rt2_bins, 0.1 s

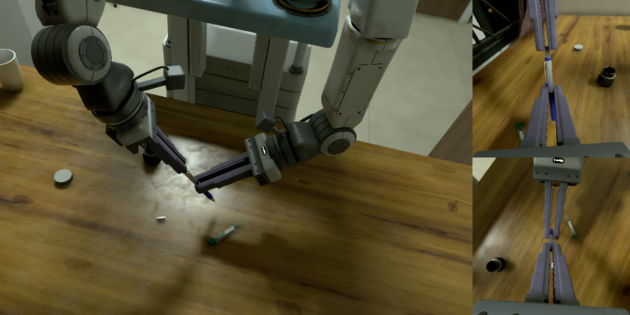R 707 50 904, -19 42 -89, 92 40 0, 4. L 691 86 840, 36 -81 -45, -91 -41 0, 9. Camera 1060 186 1386, -63 -8 -77, -22 97 9

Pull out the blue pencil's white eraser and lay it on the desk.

0 129 127 130 128 128 128 255 128 128 128 128 128 128 255
